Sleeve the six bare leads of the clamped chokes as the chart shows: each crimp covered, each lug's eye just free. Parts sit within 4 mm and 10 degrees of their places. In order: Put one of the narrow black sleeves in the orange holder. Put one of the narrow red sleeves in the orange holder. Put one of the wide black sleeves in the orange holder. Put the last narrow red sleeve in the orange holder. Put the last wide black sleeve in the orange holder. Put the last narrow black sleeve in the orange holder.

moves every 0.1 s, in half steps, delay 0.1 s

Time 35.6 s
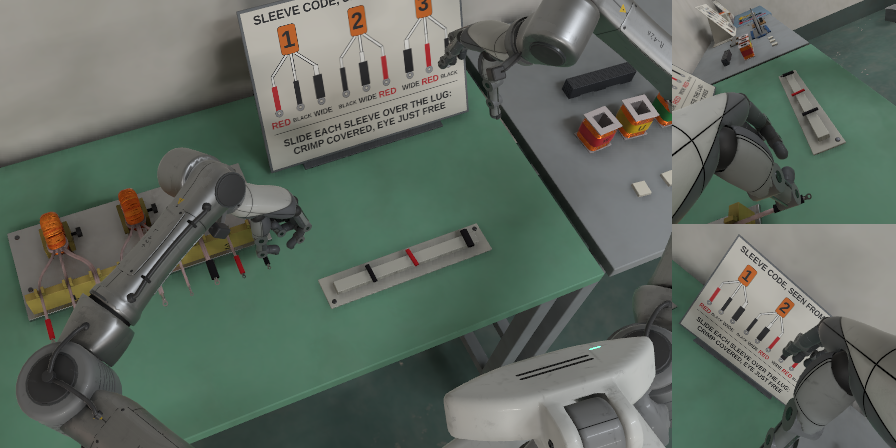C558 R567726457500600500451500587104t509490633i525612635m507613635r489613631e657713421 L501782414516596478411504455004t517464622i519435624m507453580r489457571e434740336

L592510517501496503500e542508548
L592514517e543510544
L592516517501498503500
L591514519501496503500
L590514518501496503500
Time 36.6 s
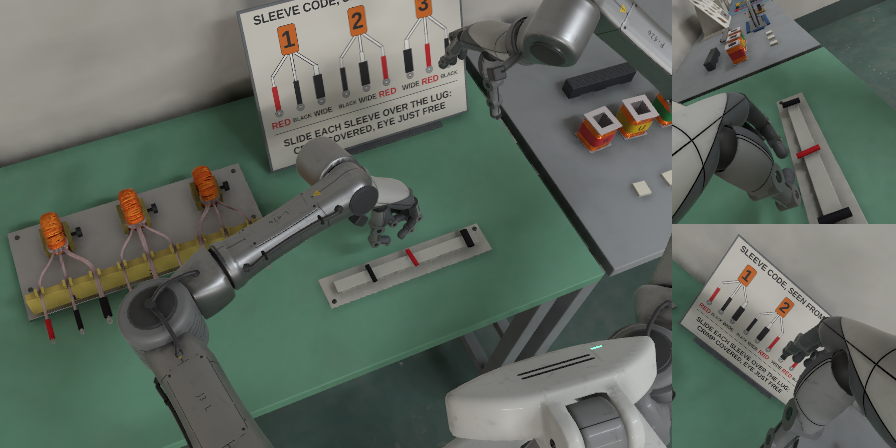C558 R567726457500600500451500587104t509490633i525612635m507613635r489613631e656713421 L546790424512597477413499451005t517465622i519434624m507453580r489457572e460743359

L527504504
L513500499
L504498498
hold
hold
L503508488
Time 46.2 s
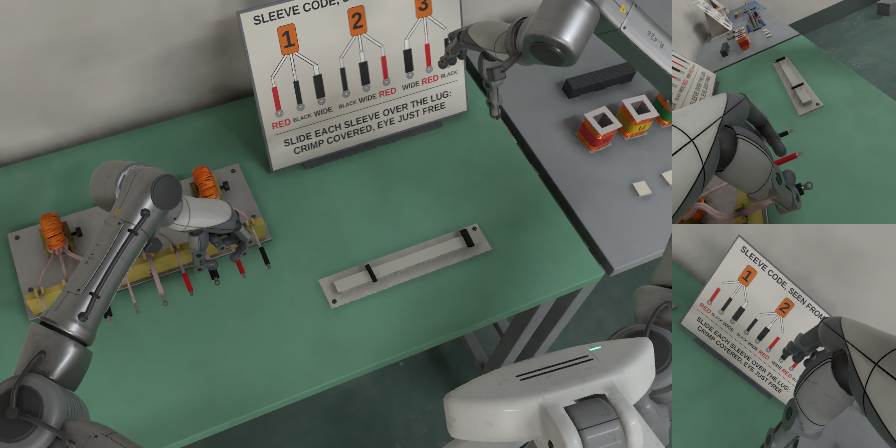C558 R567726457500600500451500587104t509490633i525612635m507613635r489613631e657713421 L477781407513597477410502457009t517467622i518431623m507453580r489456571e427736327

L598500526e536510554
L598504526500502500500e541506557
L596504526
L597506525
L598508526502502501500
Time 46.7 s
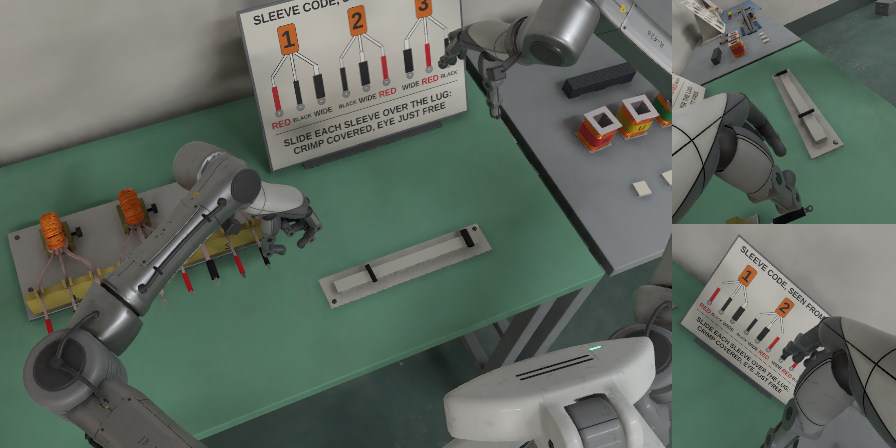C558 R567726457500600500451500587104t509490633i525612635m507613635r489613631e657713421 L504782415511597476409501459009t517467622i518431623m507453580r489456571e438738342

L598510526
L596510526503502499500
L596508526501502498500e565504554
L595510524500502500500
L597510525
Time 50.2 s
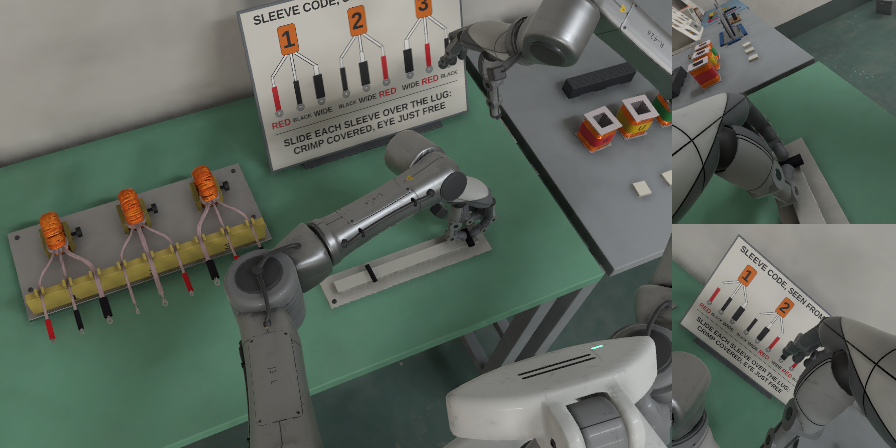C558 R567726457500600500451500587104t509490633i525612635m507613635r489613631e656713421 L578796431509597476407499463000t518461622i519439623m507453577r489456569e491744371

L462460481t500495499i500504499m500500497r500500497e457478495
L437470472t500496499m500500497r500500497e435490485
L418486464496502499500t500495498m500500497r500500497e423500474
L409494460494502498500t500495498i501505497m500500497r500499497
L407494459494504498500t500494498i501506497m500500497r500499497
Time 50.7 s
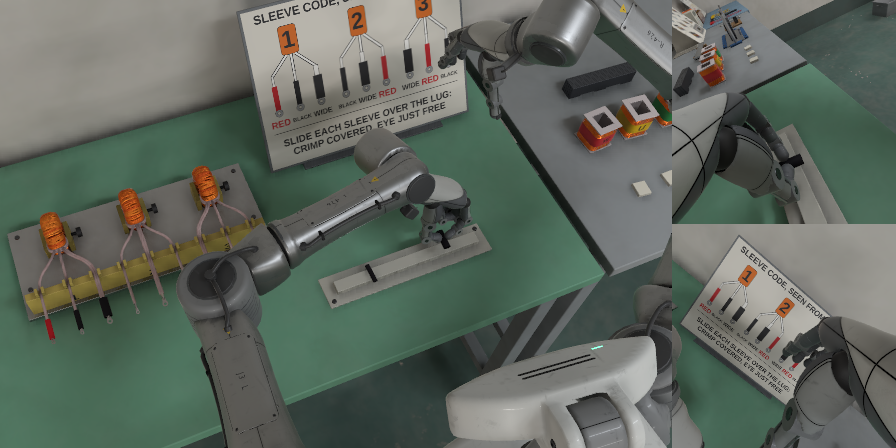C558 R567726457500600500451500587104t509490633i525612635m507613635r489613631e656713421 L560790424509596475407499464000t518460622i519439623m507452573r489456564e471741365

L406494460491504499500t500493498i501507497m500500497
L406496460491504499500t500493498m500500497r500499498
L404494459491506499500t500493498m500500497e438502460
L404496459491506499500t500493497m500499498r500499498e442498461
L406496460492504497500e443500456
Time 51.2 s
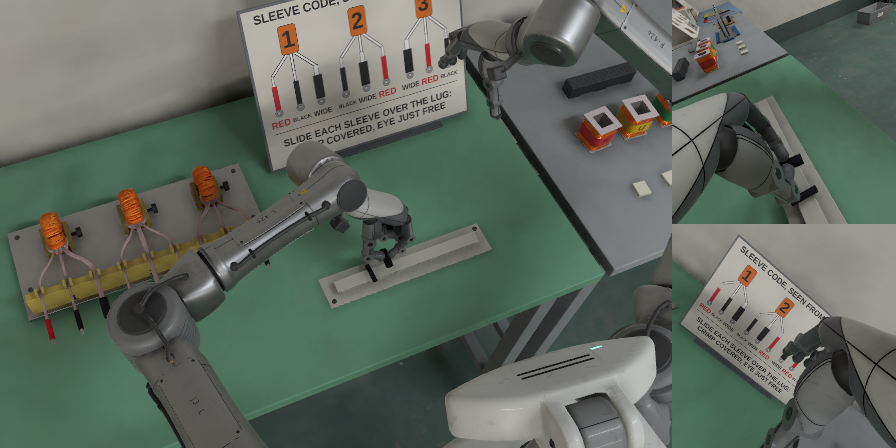C558 R567726457500600500451500587104t509490633i525612635m507613635r489613631e656713421 L534789413509595469405499468000t518460622i519439624m507452568r489455561e452742353

L406494460492504497500e449500458
L404494459491504499500e451500455
L407496459491504499500e456500455
L406496460491506499500e460496459
L406496460491506499500e463494458
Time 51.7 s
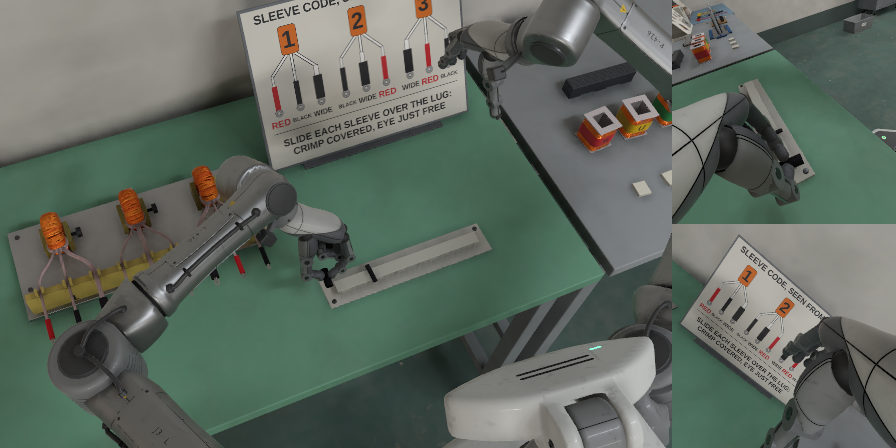C558 R567726457500600500451500587104t509490633i525612635m507613635r489613631e657713421 L509788401510592462404499471000t518460622i519439624m507452568r489454560e437741339

L406494460491504499500e464492456
L403494461491504499500
L404496459491504499500
L406496460492504497500
L406496460492504497500
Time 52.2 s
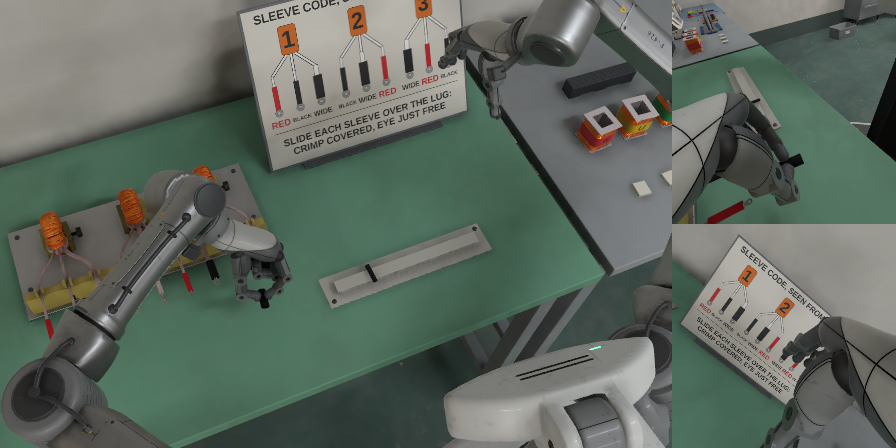C558 R567726457500600500451500587104t509490633i525612635m507613635r489613631e657713421 L483787391511589456403499474000t518460622i519439624m507452568r489454560e427740326

L408494461491506499500e481488470
L413494465493504500500e484482474
L419496466496504499500
L428496470496502499500
L438498477
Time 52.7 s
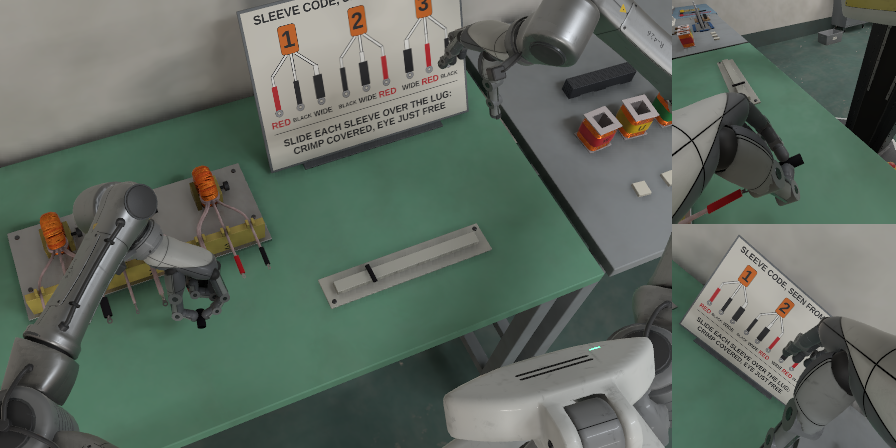C558 R567726457500600500451500587104t509490633i525612635m507613635r489613631e657713421 L460785381511587452403499477000t518460622i519439624m507452568r489454560e422737317

L449502490
L464502500
L478502507
L489502512t500496498i501505497r500499500
Lt500498499i501503498m500500501r500500501
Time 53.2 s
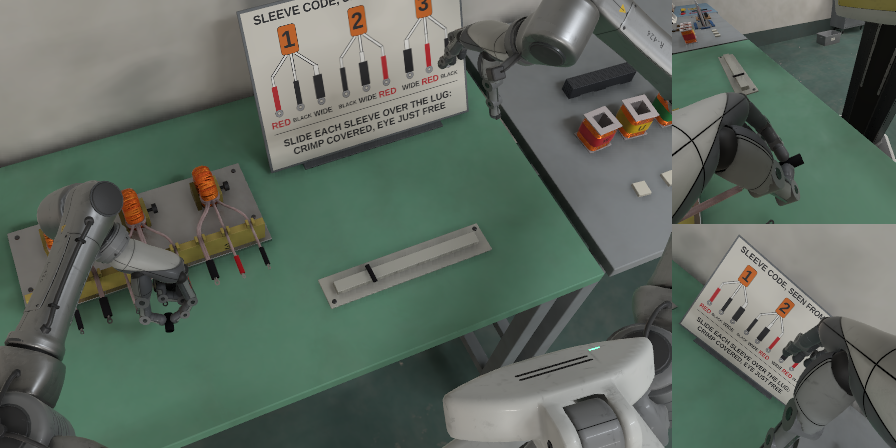C558 R567726457500600500451500587104t509490633i525612635m507613635r489613631e657713421 L451786382511586451403499477000t518460622i519439623m507452568r489454560e422737317

L500500500t500498499m500501502r500500502
Lm500501503r500501503
Lt500497499i500502499
hold
L498498506
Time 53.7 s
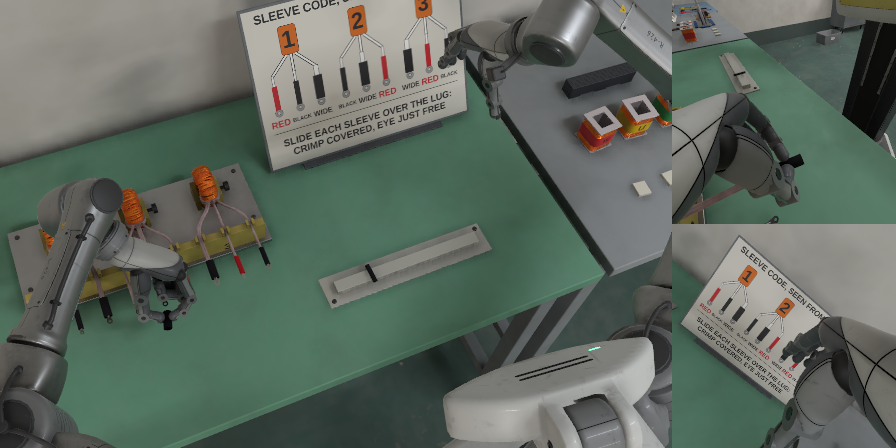C558 R567726457500600500451500587104t509490633i525612635m507613635r489613631e657713421 L451787382510586451403499477000t518461622i519439623m507453571r489455563e422737318

L495500514
L495500514
L497498508
L501498503
L502502501
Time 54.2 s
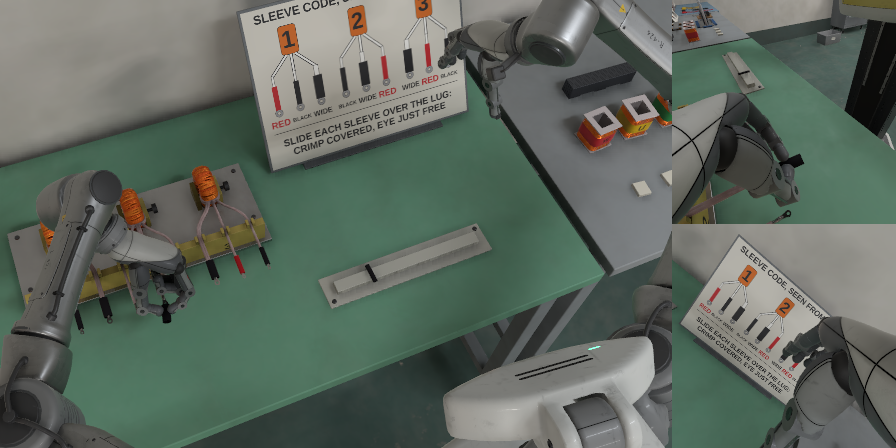C558 R567726457500600500451500587104t509490633i525612635m507613635r489613631e657713421 L450787385510586451403499477000t518461622i519439623m507453571r489455563e424737321

L502502501
L503502499502498501500
L504502498512490503500
L502500497521484505500
L501498496524480507500
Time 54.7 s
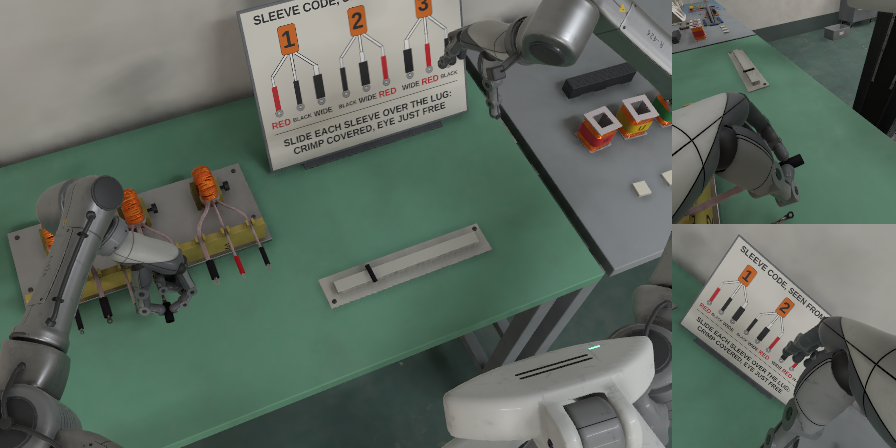C558 R567726457500600500451500587104t509490633i525612635m507613635r489613631e657713421 L451788386511590459404498471000t518461622i519439623m507453571r489455563e422737316

L501500496524480507500e478492447
L498500499523482506500i501504498r500500501
L498498503518486505500t500496499r499500500
L499498502511492502500t500495499i501505498m500499499r500499499
Li500504498m500499498r500499498
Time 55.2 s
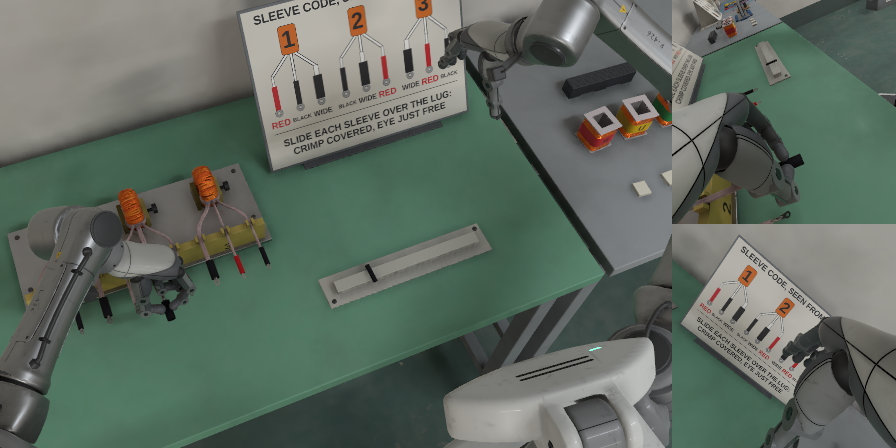C558 R567726457500600500451500587104t509490633i525612635m507613635r489613631e657713421 L450788387510597476410499457000t518461622i519439623m507452571r489454563e417736304

Lt500497499i500502499m500500499r500500499
Lm500500501r500501501
Lt500496498i501504498
L500498500t500495498i501505498m499500500r501500500
L499498502499500502500t500495498m500500498r500499498
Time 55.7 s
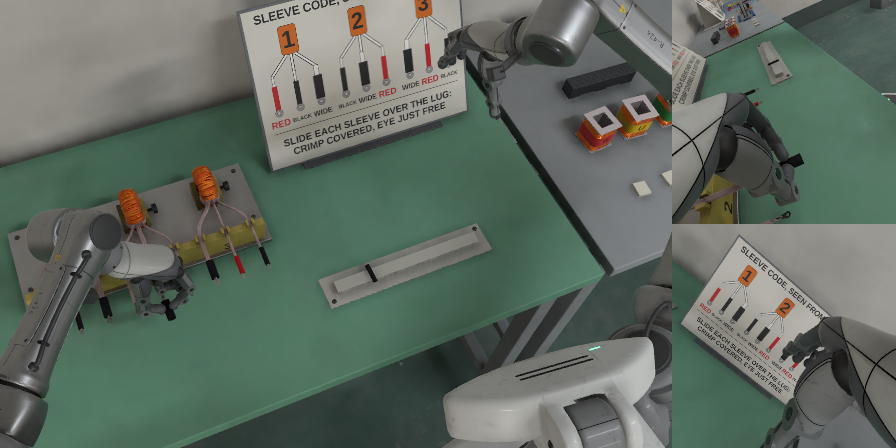C558 R567726457500600500451500587104t509490633i525612635m507613635r489613631e657713421 L450788387511597477410500457000t518461622i519439623m507452571r489455563e417736304

L498498503t500494498i501506498
L497498505t500494498
L497498508t500494498m500499499
L496498509
L495500511
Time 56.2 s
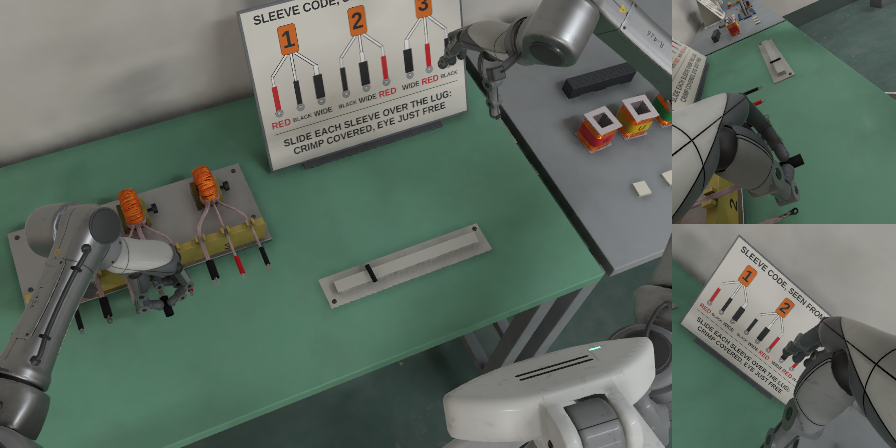C558 R567726457500600500451500587104t509490633i525612635m507613635r489613631e657713421 L449788389510597476410499457000t518461622i519439623m507451568r489454561e418736307

L493500514501500503500
L493498517
L492500519r500499499
L494500515
L495500511499500502500t500496499i500504498r500500499
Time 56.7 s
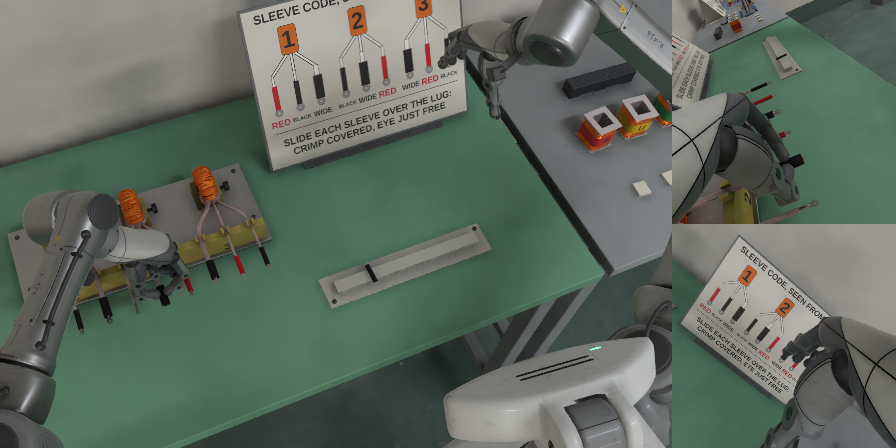C558 R567726457500600500451500587104t509490633i525612635m507613635r489613631e657713421 L447788394509597476410498457000t518461622i519439623m507451568r489453560e420736312

L495500507t500499499i500501499r500501500
L498500503t500501500i500499500r500501501
hold
Lt500501500i500499500
Lt500502500i500498500
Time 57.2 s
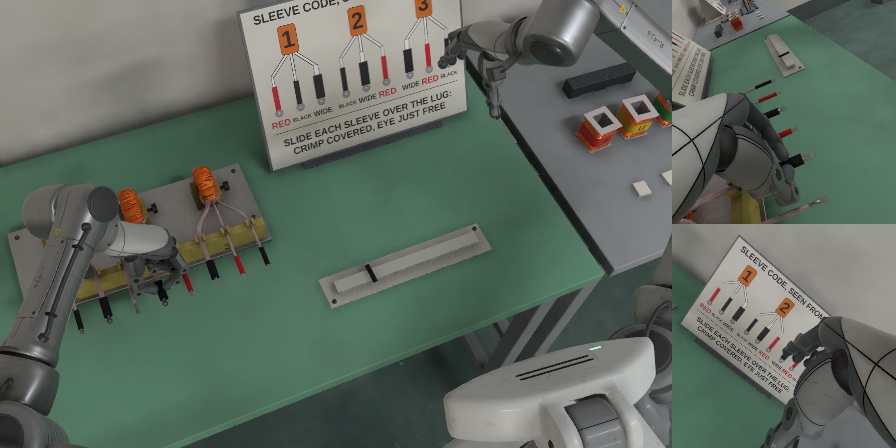C558 R567726457500600500451500587104t509490633i525612635m507613635r489613631e657713421 L446788396508597475410497457001t518462622i519438623m507451568r489454561e421736313

Lt500504500i500496500
L501498498t499506500i499493500m500501503r500501503
Lt499504500m500502507r500501506
L501496498i499497500m500502508r500502507
L501484498m499501508r500501506
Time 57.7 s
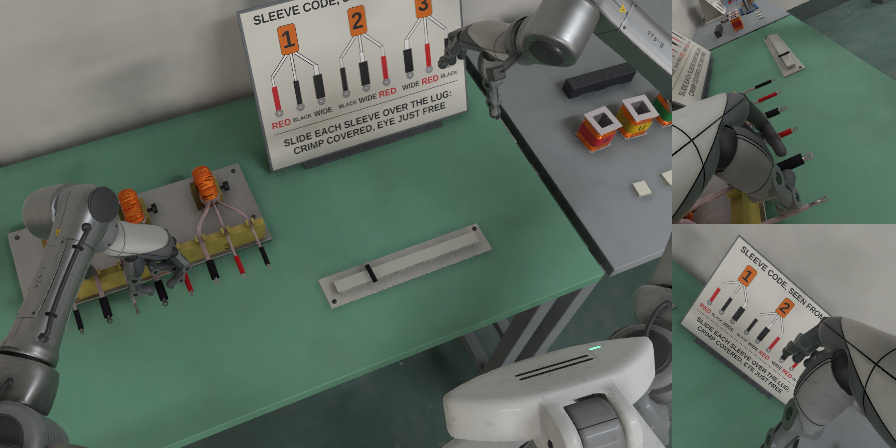C558 R567726457500600500451500587104t509490633i525612635m507613635r489613631e657713421 L446788396508597475410497457009t517467622i518431623m507453574r489455567e421736313

L504472498r500501504
L525466502
L551466510t500499500m500499502r500500502
L575478517r500500501e511496527
L589492519501500498500t500496499i500504499m500499500r500500499e513500531
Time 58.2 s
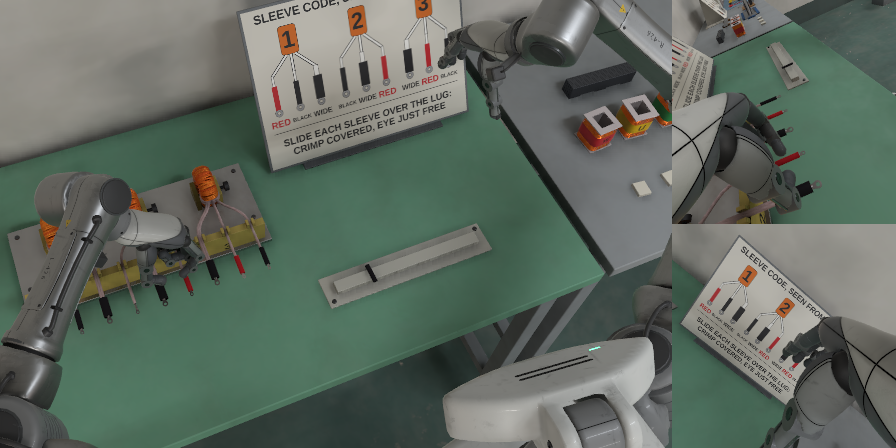C558 R567726457500600500451500587104t509490633i525612635m507613635r489613631e657713421 L456781398508597475410497457009t517467622i518431623m507453580r489456571e421733316

L596500519t500499500i500501500m500500501r500501500e517506536
L597502520
L597500520501498498500t500495499i501504499m500500499r500500499
L597500520t500500501i500500501m500500501r500499500
L596502519t500498500i500501500m500500501
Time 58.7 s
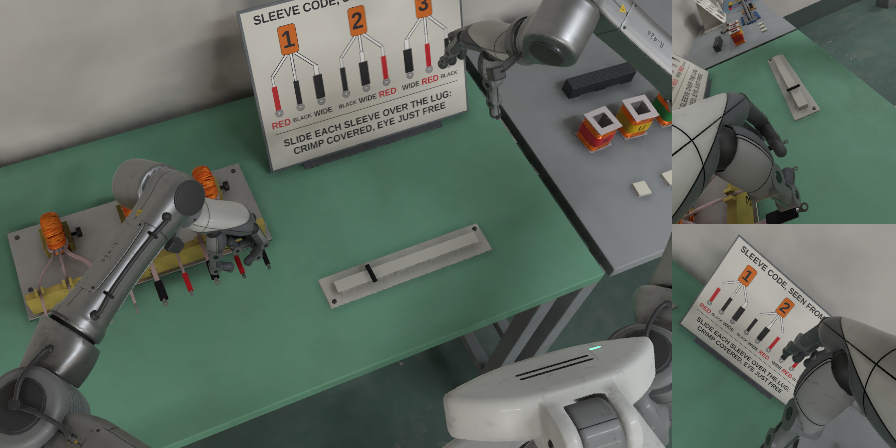C558 R567726457500600500451500587104t509490633i525612635m507613635r489613631e657713421 L483781405509596475410497457003t518463622i519434623m507453579r489457570e427735326

L595504521t500502501i500500501m500500501r500500501e530508545
L595506521i500501500e533506547
L595510521
L593518520
L590520518504500498500
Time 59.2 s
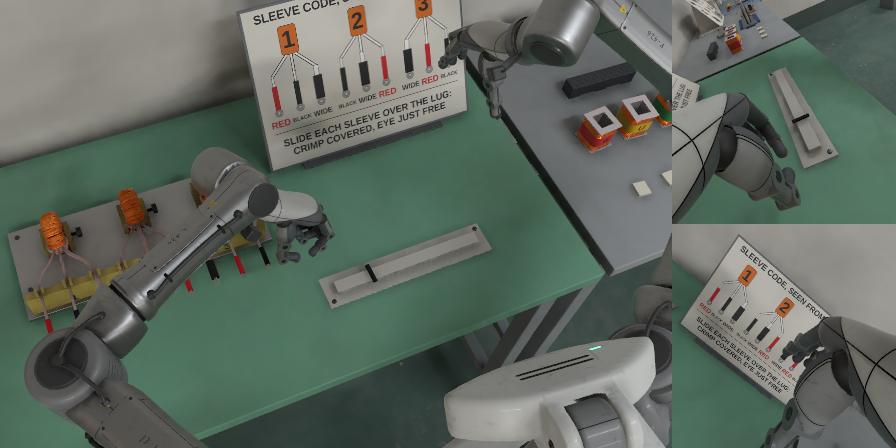C558 R567726457500600500451500587104t509490633i525612635m507613635r489613631e657713421 L510784411509596475410497457005t517464622i519434624m507453580r489457571e437738340

L581520516
L573520513
L560518512501498498500e535510531
L548514508
L534508506
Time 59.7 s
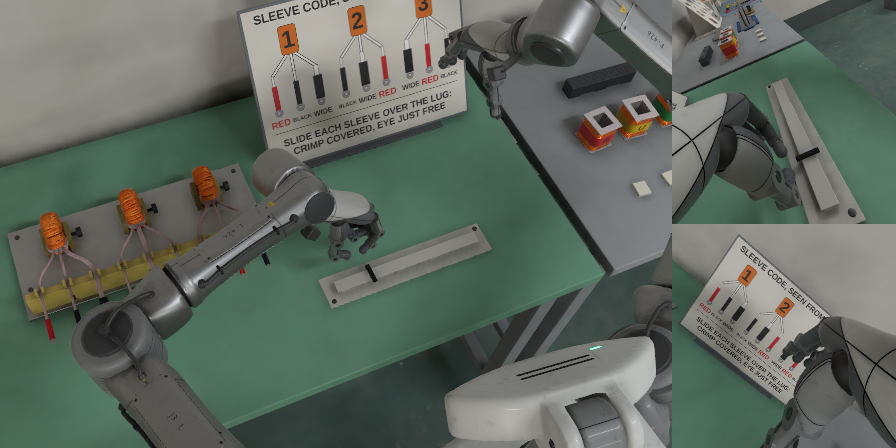C558 R567726457500600500451500587104t509490633i525612635m507613635r489613631e656713421 L529790416510596476410498456005t517464622i519434624m507453580r489457571e447742350

L524506504
L512502501
hold
hold
hold
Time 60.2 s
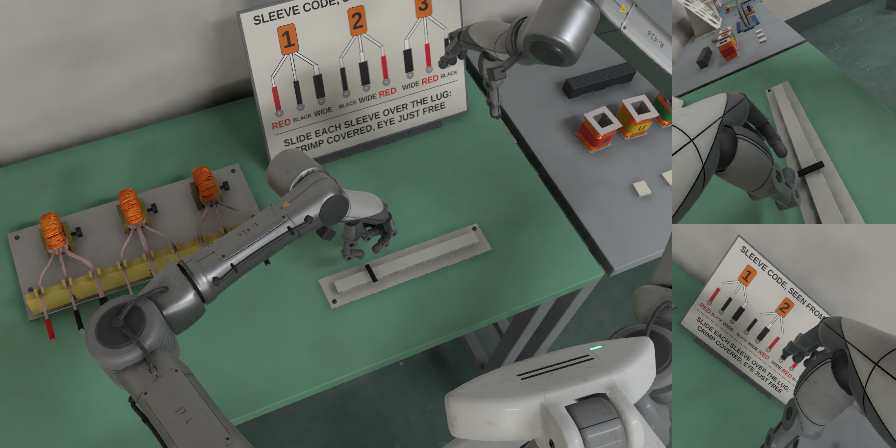C558 R567726457500600500451500587104t509490633i525612635m507613635r489613631e656713421 L532791417510597476410499456005t517464622i519434624m507453580r489457571e449742351

L499498497
L503504492
L506514485
L506520480
L506522477
L506520480501500498500
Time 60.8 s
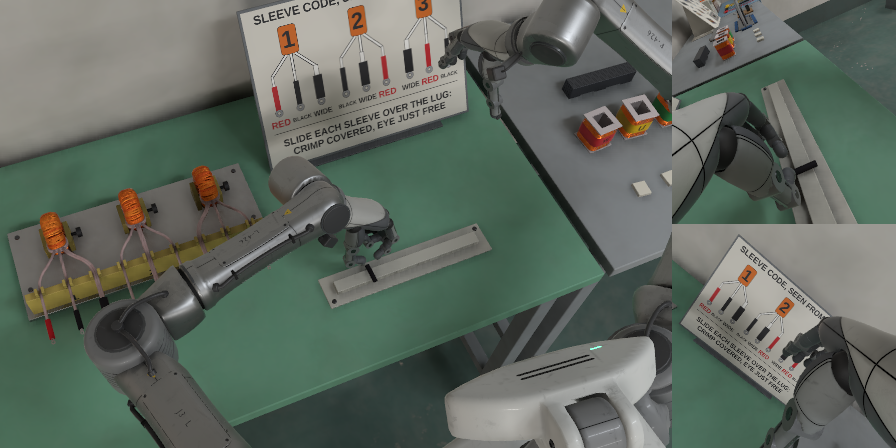C558 R567726457500600500451500587104t509490633i525612635m507613635r489613631e656713421 L533794414510597476410499456005t517464622i519434624m507453580r489457571e448745349

L505518486
L501514491t501496500i500503500
L501508496t501495500i500505500
Lt501495500
L499500497t501495500i501505500
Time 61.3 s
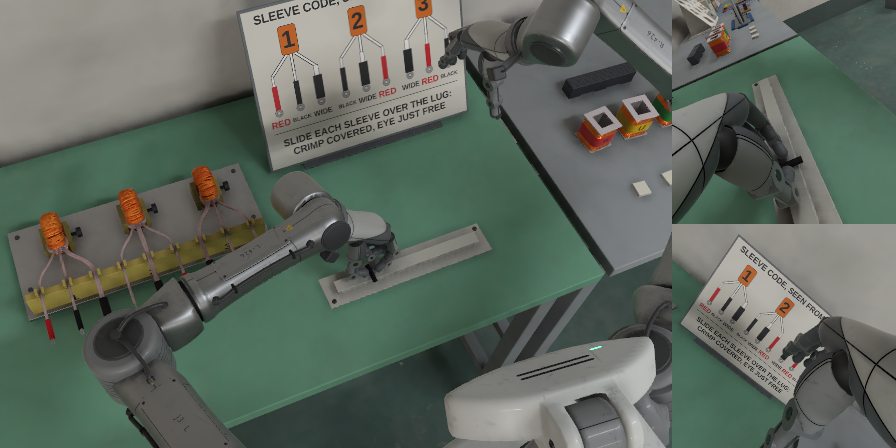C558 R567726457500600500451500587104t509490633i525612635m507613635r489613631e656713421 L534798412511597477410500456000t518461622i519437624m507453580r489457571e448748348

Lt501495500i501505500
Lt501495500
Lt500498499i500501499
L499494497t500496498i500504498m500500498r500500498
L499484497i500504497m500500497r500500497
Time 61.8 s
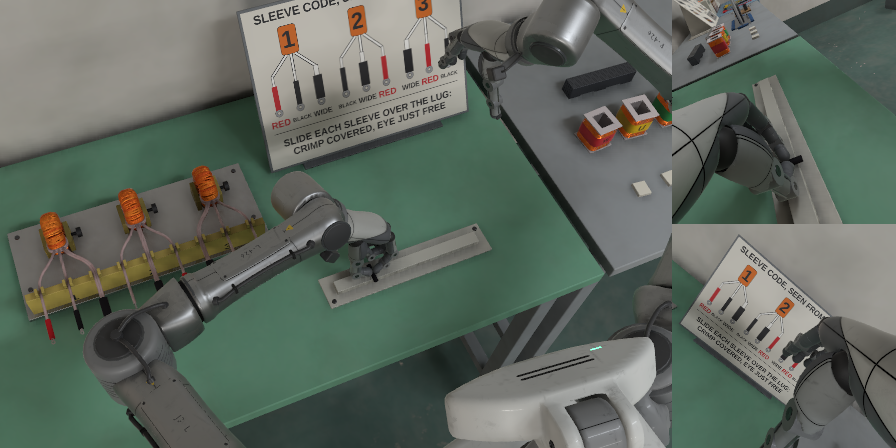C558 R567726457500600500451500587104t509490633i525612635m507613635r489613631e656713421 L534798412511597477410500456000t518457623i519440624m507453580r489457571e447747348

L490470493t501495498i501505498m500500496r500500497
L475460488i501504498m500500497r500500497
L453464477t500496498i500503499m500500497r500500497
L429480469496504499500i500503499m500500497r500500497
L413492465492506497500t500495498i500504498m500500497r500499497
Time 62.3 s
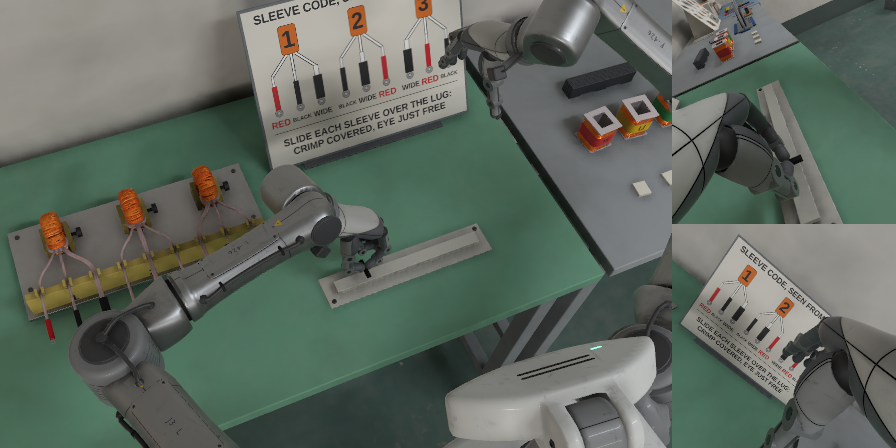C558 R567726457500600500451500587104t509490633i525612635m507613635r489613631e656713421 L527790409511597477410500456000t518457622i519440623m507453575r489456566e440743343

L408494464491508496500t501494498i501505498m500500497e460492456
L409494462489508498500m500500497r500499498e463486458
L409494462489508498500t500493497i501506497m500500497r500499498
L407494463489508498500t500492497i501507497m500499497r500499498
L407494463489508498500t500492497r500499498
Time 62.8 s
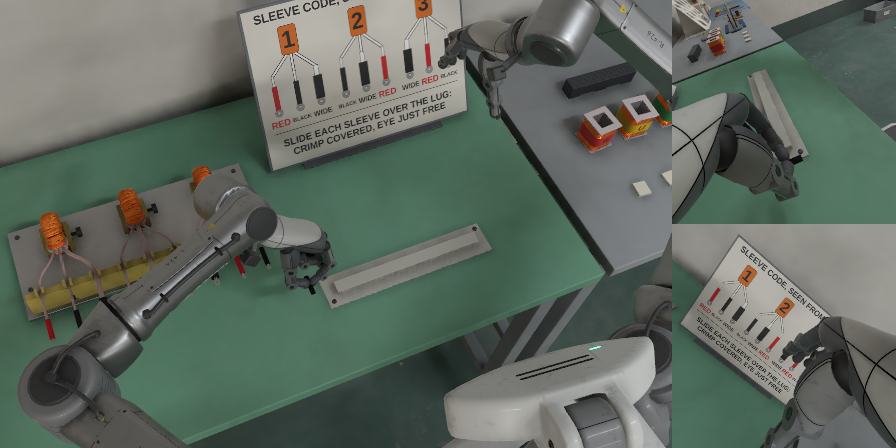C558 R567726457500600500451500587104t509490633i525612635m507613635r489613631e657713421 L502789399512594469407499463000t518457623i519441623m507453570r489455563e429741329

L408496461489508498500t500492497m500499498r500499498
L408494461491510499500t500492496
L407494463491510499500e482482473
L408494464489508498500
L408494464489508498500
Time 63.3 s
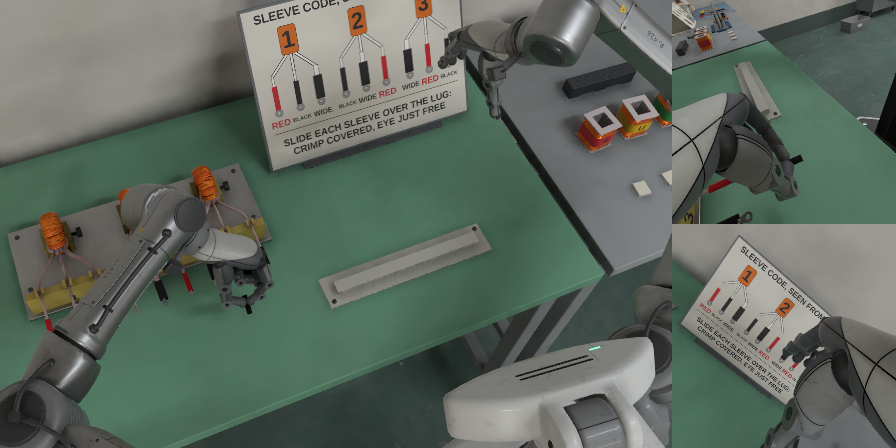C558 R567726457500600500451500587104t509490633i525612635m507613635r489613631e657713421 L476787388511591461405499470000t518457623i519441624m507452568r489454560e423738319

L409496462489508498500
L413496465489508498500
L419494466491508499500
L425496471493506500500
L434496477496504499500e498490496
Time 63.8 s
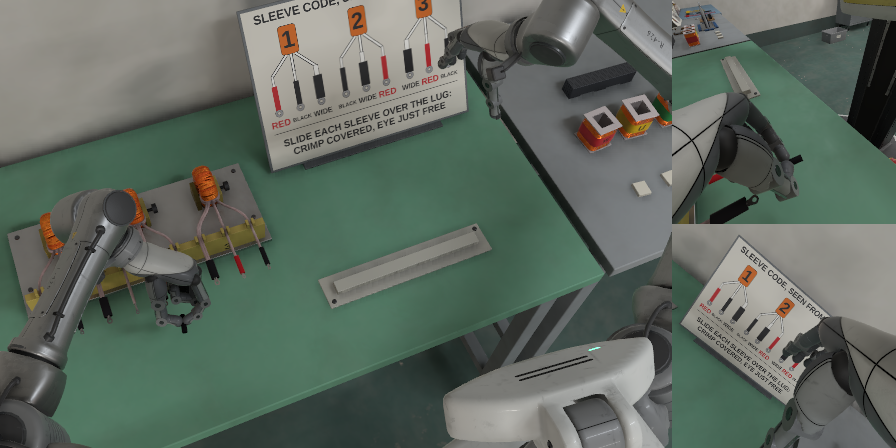C558 R567726457500600500451500587104t509490633i525612635m507613635r489613631e657713421 L453786379511588453403499476000t518457623i519441624m507452568r489454560e420736313

L445498484
L457500495t500493497i501506497
L472502505499502502500t500492497
L485504511t500493497
L495502511t500494497i501505497
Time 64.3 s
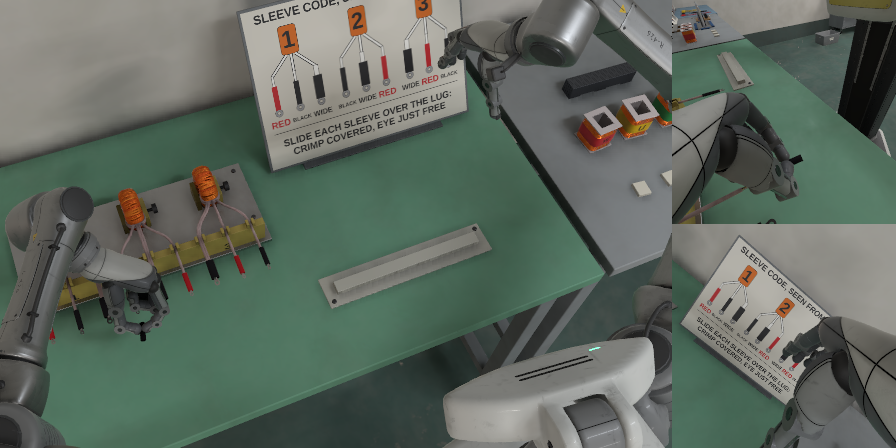C558 R567726457500600500451500587104t509490633i525612635m507613635r489613631e657713421 L441786377511587452403500478000t518457623i519441624m507452568r489454560e421736314

Lt500496498i501503499m500500501r500500501
Lt500496498m500500502r500501502
L501500496t500496498m500501503r500501503
Lt500496499m500501503
hold
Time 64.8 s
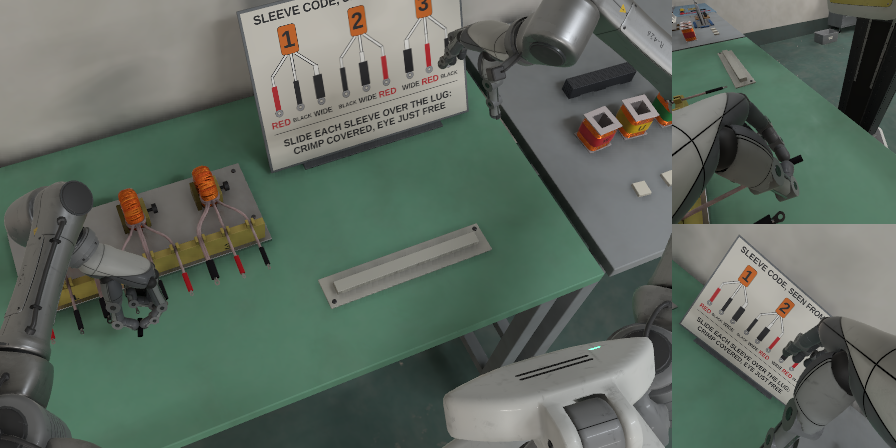C558 R567726457500600500451500587104t509490633i525612635m507613635r489613631e657713421 L440787378510587451402499478000t518457622i520440624m507452570r489455563e421736315

L500498500
L497498508499498502500
L494500513
L495500511500498500500
L497498508
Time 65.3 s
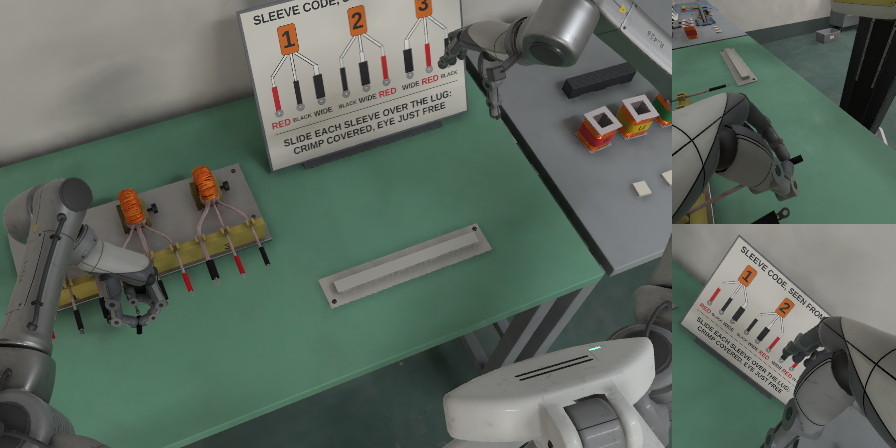C558 R567726457500600500451500587104t509490633i525612635m507613635r489613631e657713421 L439787381510587451403498477000t518456623i520440624m507453571r489455563e422736318

L499500504
L502502501
L504502501
L504502501502498501500t500497498i500503498m500500501r500500501
L503502499511492502500t500496498
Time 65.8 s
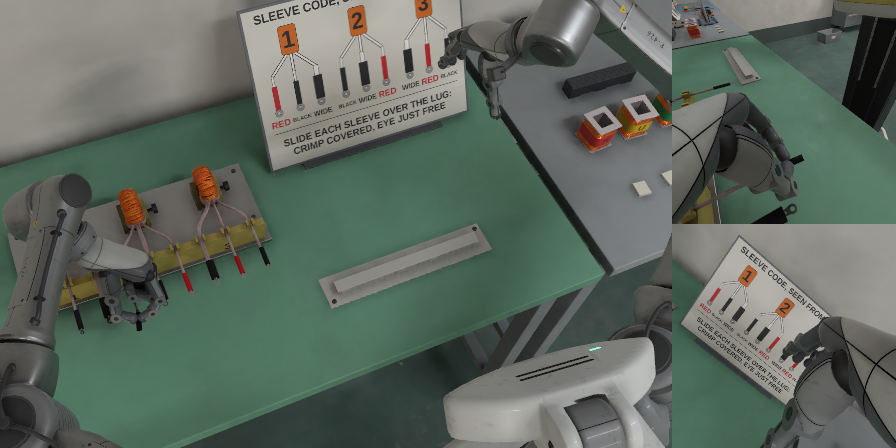C558 R567726457500600500451500587104t509490633i525612635m507613635r489613631e657713421 L439788382511587451403498476000t518457623i520440624m507453571r489455563e423736319

L501500498521484505500t500496498
L501500496524480507500t500496498
L501498496524480507500t500496498
L501498498523482506500t500495498i501505498m500499499r500500499e483492450
L499498502518486505500t500496498i501504498
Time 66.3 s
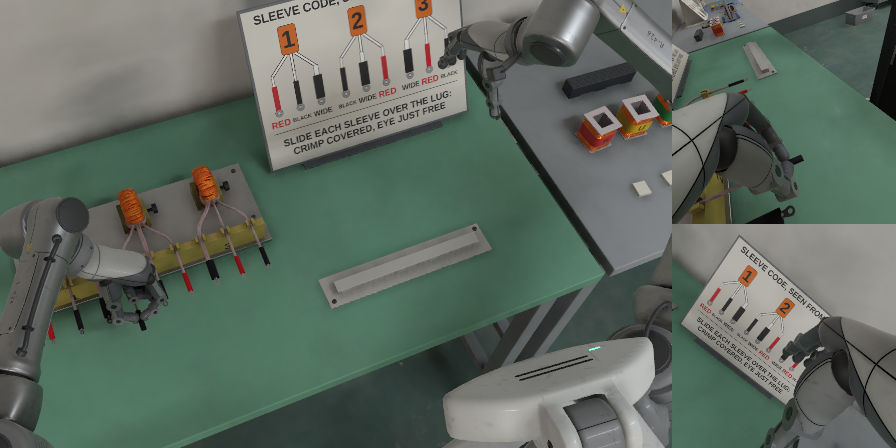C558 R567726457500600500451500587104t509490633i525612635m507613635r489613631e657713421 L439788383511595470408499461000t518457622i519440624m507453572r489455564e417735304

L499498502511492502500t500496499i500503499
Lt500496499
Lt500496498
Lt500495498
Lt500493498i501505498
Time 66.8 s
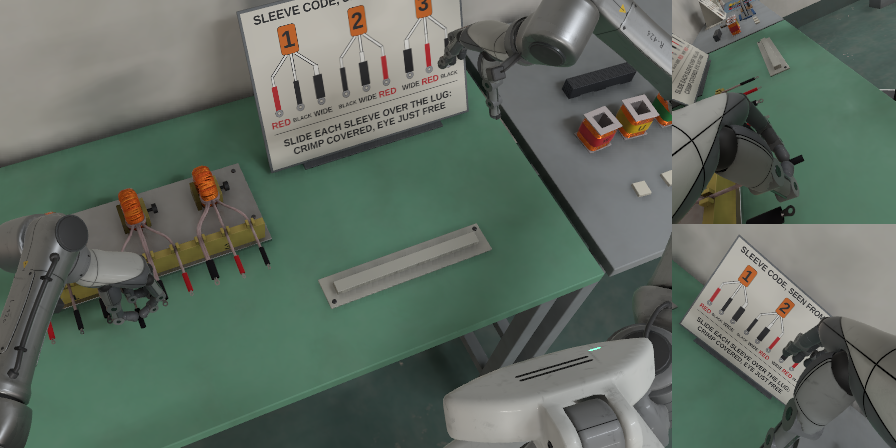C558 R567726457500600500451500587104t509490633i525612635m507613635r489613631e657713421 L439788383511597477410500457000t518457622i519441624m507452571r489455563e416734301

L499500502t500492497i501506497m500500499r500500499
L498500506t500490496i501508496m500500498r500499498
L497500508t501489495i502509495m500500498
L496498509t501488495i502510495m500500498r500499498
L495498514t501487494i502512494
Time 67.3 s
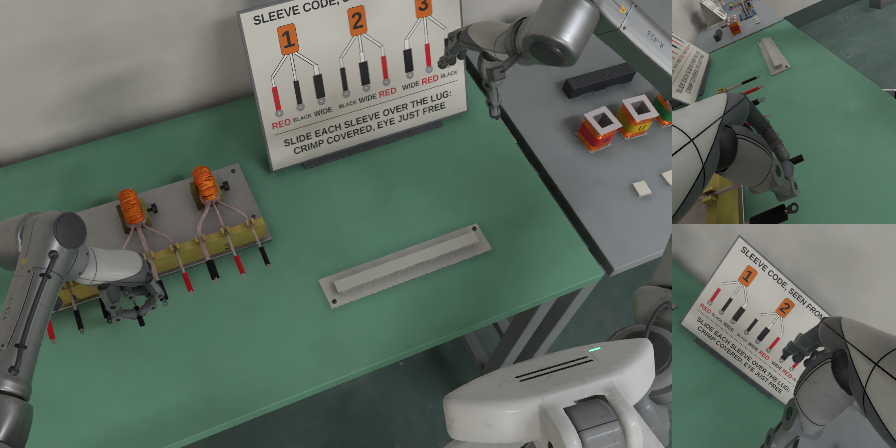C558 R567726457500600500451500587104t509490633i525612635m507613635r489613631e657713421 L438788385511597477410500457000t518457622i519441624m507452569r489454561e417735303

L494498515t501488495i502511494
L493498517t501489495i502509495m500499499
L493500517t501488495i502510494
L496498517t500492497i501507497
L497498512t500495498i501504498
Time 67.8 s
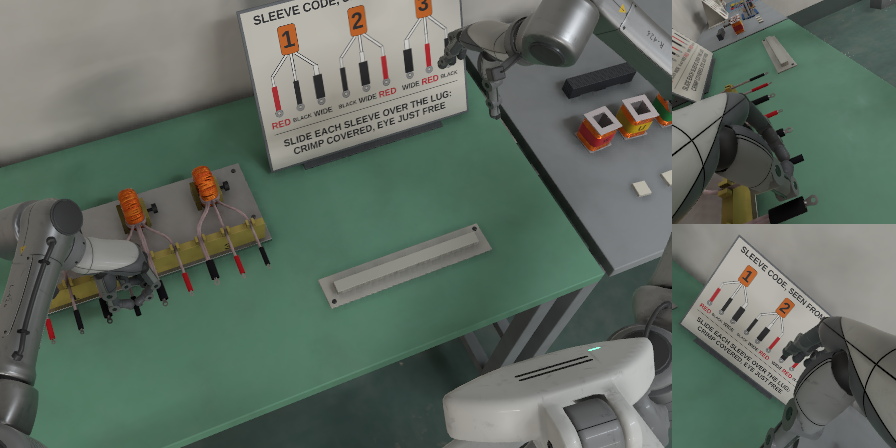C558 R567726457500600500451500587104t509490633i525612635m507613635r489613631e657713421 L436788390511597476410500457000t518457622i519441624m507451568r489453560e419735308

L497498508t500498499i500501499
L499500504t500501500i500499500
L499500502
Lt500501500i500499500
Lt500501500i500498500
